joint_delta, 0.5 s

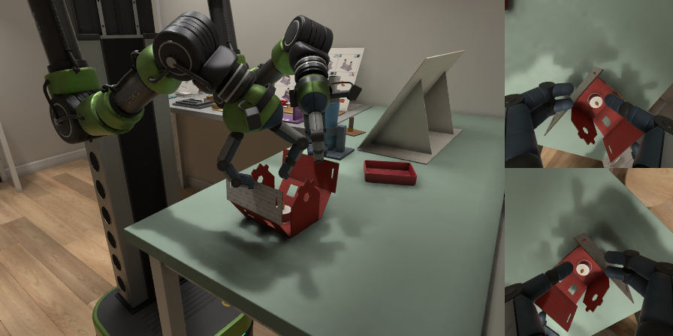R joints -9 4 115 27 -76 140, 549 -93 106, 20 5 -98, -62 -77 -17, 40, tips 0 -29 130, 12 28 130, -12 28 131. L joints -15 7 112 26 -75 141, 553 47 107, 20 -7 -98, 57 -81 17, 40, tips 0 29 130, 12 -28 131, -12 -28 131. Torso joints 629. Base. Camera 867 -448 322, -65 66 -37, 72 69 -3

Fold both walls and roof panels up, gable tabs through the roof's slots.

R529490496521501471499t500500500i500500500m500500500 L527489497520501472501t500500500i500499501m500499500 B500500500
